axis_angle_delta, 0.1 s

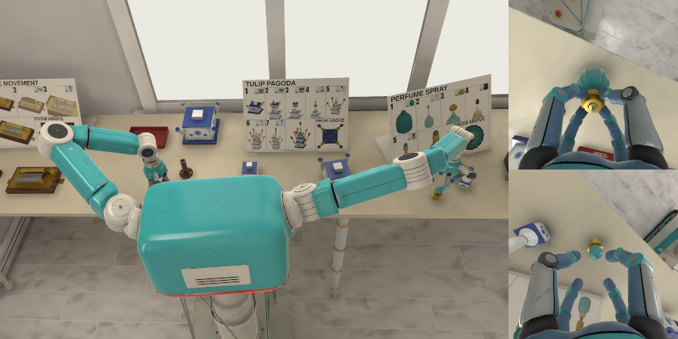R 271 -793 97, 2 1 -100, 18 98 1, 51, tips 0 -32 123, 32 0 123, 0 32 123, -32 0 123. L 348 238 93, -1 0 -100, -88 47 0, 25, tips 0 19 122, 20 0 121, 0 -19 121, -19 0 121. Base. Camera -752 -167 1431, 65 3 -76, -4 -100 -7

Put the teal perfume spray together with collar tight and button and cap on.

right position: 0.1 0.0 0.0; rotation: -0.07 0.99 0.10 0.1; gripper: 5.1; index: 0.1 0.0 0.0; middle: 0.0 0.1 0.0; ring: -0.1 0.0 0.0
left position: 0.0 0.0 -0.4; rotation: 0.00 0.03 -1.00 19.5; gripper: 1.1; thumb: 0.0 -2.3 -1.4; index: -3.3 0.0 -2.2; middle: 0.0 3.3 -2.2; ring: 3.1 0.0 -2.1
base: 0.0 0.0 0.0
